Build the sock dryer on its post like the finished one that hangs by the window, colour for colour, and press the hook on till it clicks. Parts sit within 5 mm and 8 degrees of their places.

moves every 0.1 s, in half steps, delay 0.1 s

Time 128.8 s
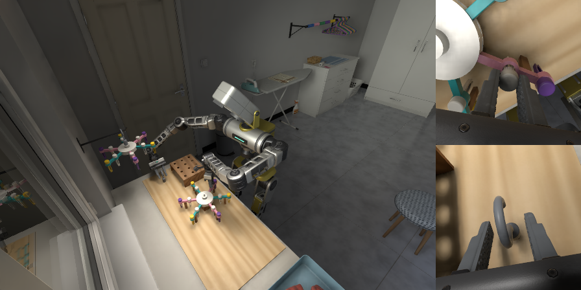C536 R387765522539574446419500441040e423688575 L475754487500600498523502597022e511683428

R501502498 L500518500
L500510500
hold
L500500500
hold
R500500500500500500460 L500500500500500500514
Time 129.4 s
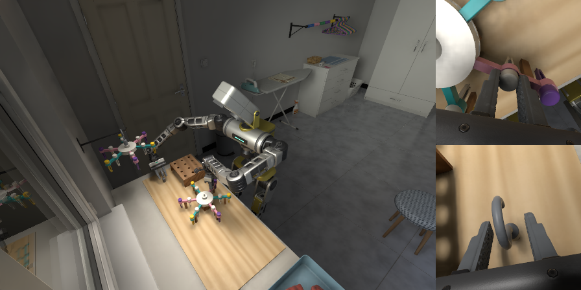C536 R387766521539574446419500441040e423688575 L475757487500600498523502597022e511684428

hold
hold
hold
L500498500
R500492500 L500490500
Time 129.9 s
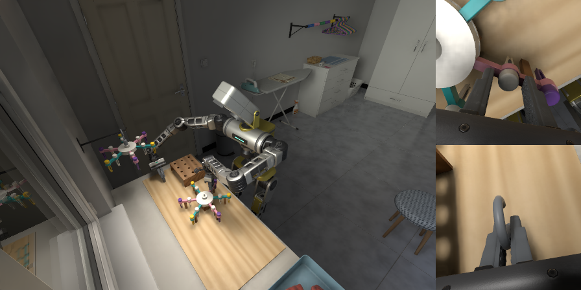C536 R387766521539574446419500441007e423688575 L475756487500600498523502597036e511684428

R503482499 L501480498500496500500
R516472489 L509470489500474500500e509476485
R535468472e504470528 L518466478500446500500
R569464446 L526470469502426501500
R599462424 L532478461501414503500
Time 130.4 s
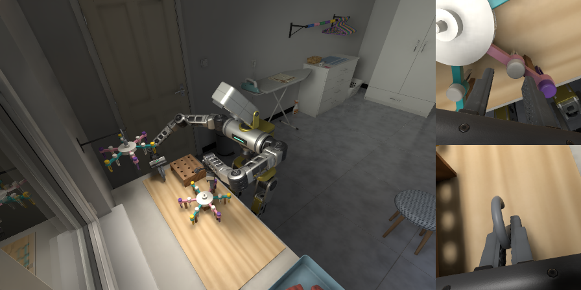C536 R394759516539575446419500441007e424681581 L478749483500600499489501599036e515679424

R600470429498500499500 L532490461500410500500
R602464430 L528492465500410500500
R604458431 L528494468500410500500
R602452430500498500500 L528492468500408500500
R600452429 L526492469500408500500
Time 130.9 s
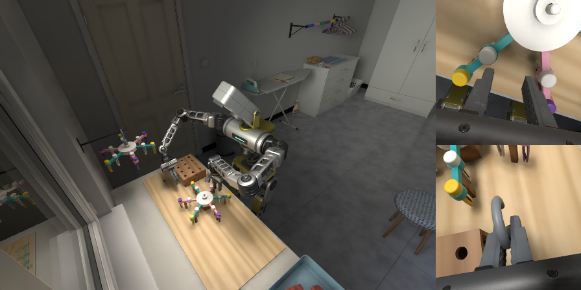C536 R421749497539575446419499441007e426676586 L486747474500600499419500558036e525679415

R600454429500498500500 L523494469500410500500
R599456426 L524496472500410500500
R600458425 L524494472500410500500
R600464425 L524494472500408500500
R598468425 L524494472500408500500e534496483
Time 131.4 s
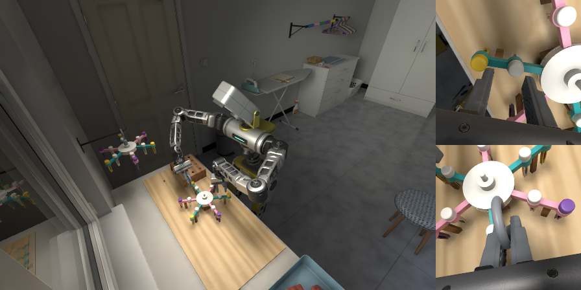C536 R448738477539575446420499440007e422668573 L492745466500600499402500478036e535680409

R592474431499502497500 L523494474500410500500
R579484442 L521494473500410500500
R553496462501502498500 L523494474500410500500
R525504482 L523494474500408500500
R508504495 L521494476500408500500
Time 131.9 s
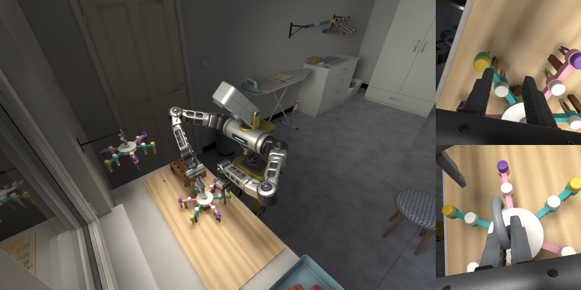C536 R465734464539575446419500441007e422659553 L498743459500600500451500413036e545681404

L520494475500410500500e538496487
R500502500 L521494473500410500500
L524494472500410500500
L524494472500410500500
L523494474500408500500
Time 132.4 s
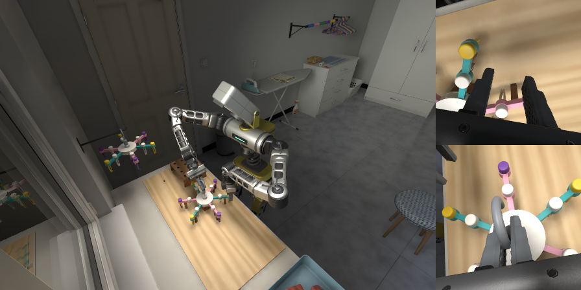C536 R466735464539575446419500441007e422658553 L504742451500600500532500405036e556681401

L523494474500408500500
L524494472500410500500e543496495
L523494469500410500500e544494496
L523494469500410500500e543494498
L526492469500410500500e550494497
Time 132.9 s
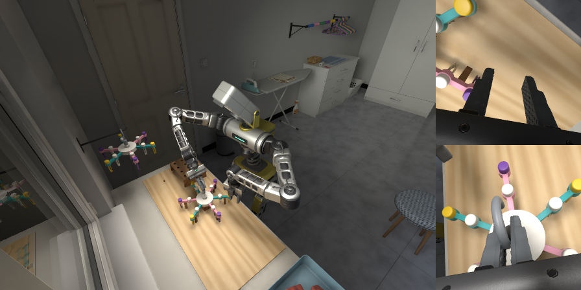C536 R466735464539575446419500441007e422659553 L511740443500600500595500469036e568680400

L528492468500408500500
L529492466500408500500
L530494465500410500500
L531492460500410500500
L533490459500414500500
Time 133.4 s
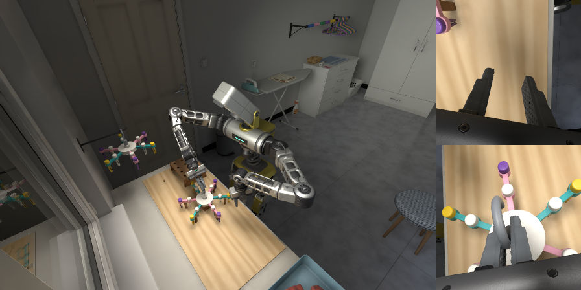C536 R466735464539575446419500441007e422659553 L518738434500600500590500543036e583680401

L529492466500434500500
L519494476500456500500
L509498489500478500500
L502500497
L500500500
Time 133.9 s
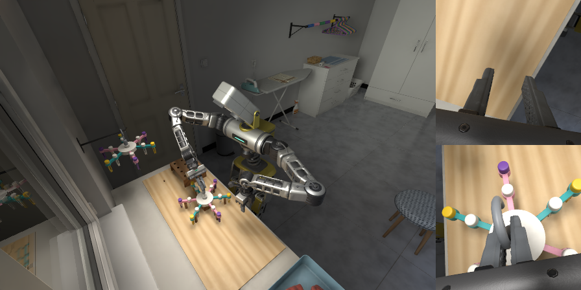C536 R466735464539575446419500441007e422659553 L523737429500600500569500572036e591679403

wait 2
R502500497499500497500
R503500495
R502504497
R501504498
R500508500
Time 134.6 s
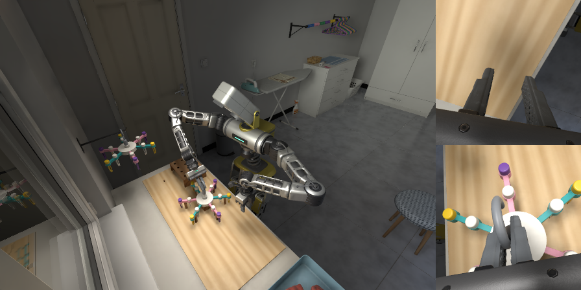C536 R466736464540574446419501441007e422660552 L523736429500600500569500572036e591679403

R500510500
R500512500
R500510500
R499510502
R500510500
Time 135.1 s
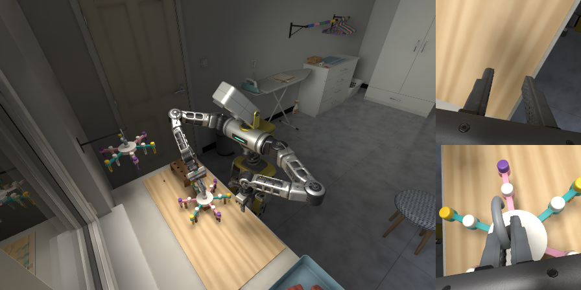C536 R466738464540574446419501441007e421661551 L523736429500600500569500572036e591679403

R500510500
R500510500
R500510500
R500510500
hold
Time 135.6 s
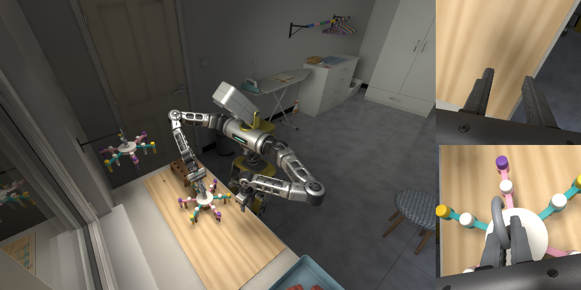C536 R466741464540574446419501441007e421662550 L523736429500600500569500572036e591679403

hold
R500510500
R500516500
R500522500
R500530500
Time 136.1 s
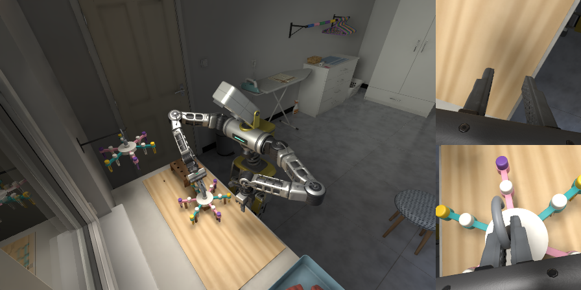C536 R466741464540573445419500441007e421663550 L523736429500600500569500572036e590679403

R500532500502500501500
R500536500
hold
hold
R501526498
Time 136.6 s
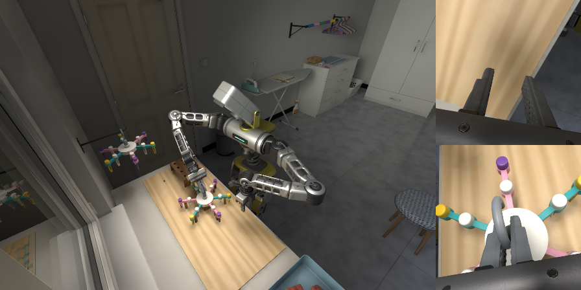C536 R466741464540572444419500441007e421663551 L523736429500600500569501572036e590679403

R501518498
R501508498
R500500500
R500494500
R500492500
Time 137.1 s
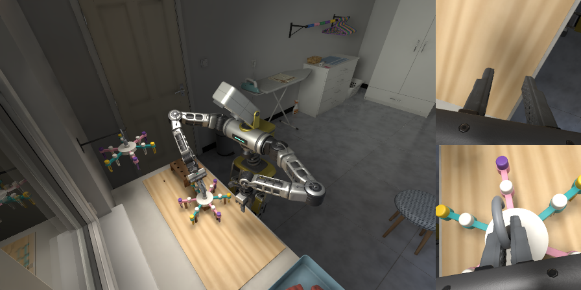C536 R466741464540573445419500441007e421662550 L523737429500600500569500572036e591680403

R500490500
hold
hold
hold
R498500499
R497504501
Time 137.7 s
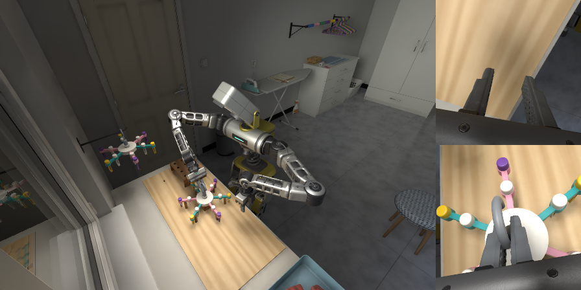C536 R466740463540574446419501441007e421661550 L523736429500600500569500572036e591679403

R499506502
R499506502
hold
hold
R500500500502500501529
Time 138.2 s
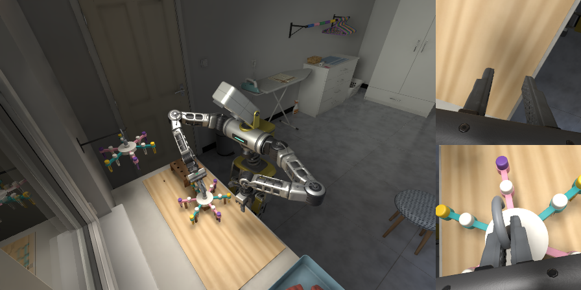C536 R466741464540573445419500441007e421662550 L523736429500600500569500572036e591679403

hold
hold
R499502502500500500500
R499500502
R498492503
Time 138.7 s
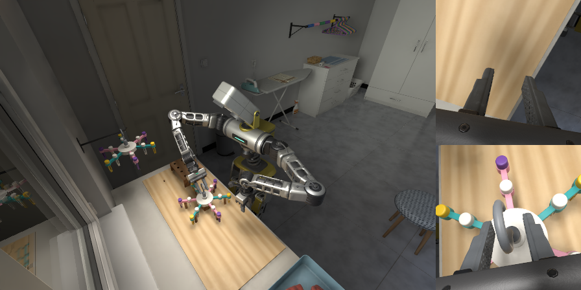C536 R466741464540574445419500441036e421662550 L523736429500600500569500572036e591679403

R496480507
R490468513503500502500
R481462524507500504534
R462474552520500514500
R443492580532500524500
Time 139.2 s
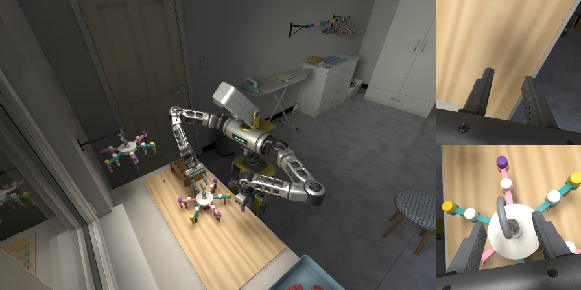C536 R461734470536579451419501441070e422657558 L523737429500600500569500572036e591679403

R425506602547500535500e512468542
R414514617557500541500e505494538
R412514617557500541500e499518537
R420512608550500537500e496532535
R441508579534500525500e496534526
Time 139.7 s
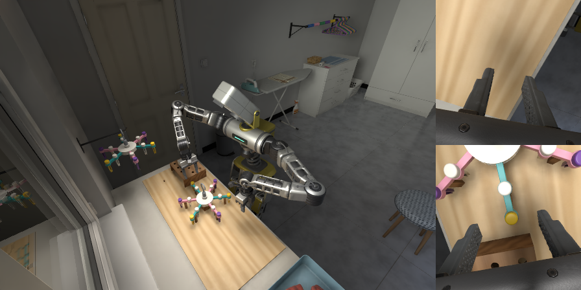C536 R440736499506599492419500441070e424656570 L523737429500600500569500572036e591679403

R465506547518500513500e498526520
R483504520509500505500e498514511
hold
hold
hold
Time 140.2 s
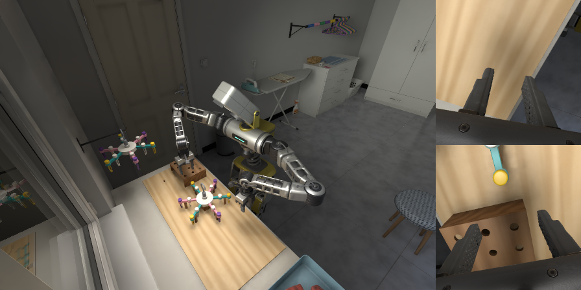C536 R436737505500600500419500441070e423660572 L523737429500600500569500572036e591679403

hold
hold
hold
hold
hold
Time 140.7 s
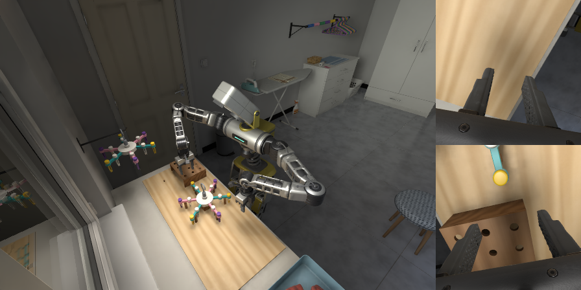C536 R436737505500600500419500441070e423660572 L523736429500600500569500572036e591679403

hold
hold
hold
hold
hold
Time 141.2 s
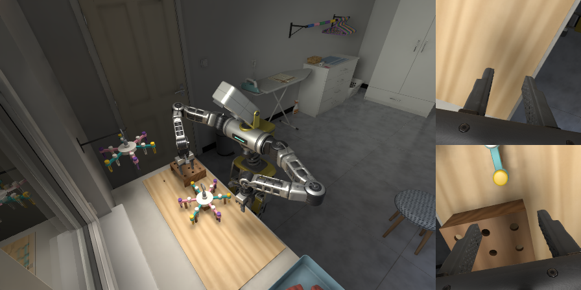C536 R436737505500600500419500441070e423660572 L523736429500600500569500572036e591679403

done
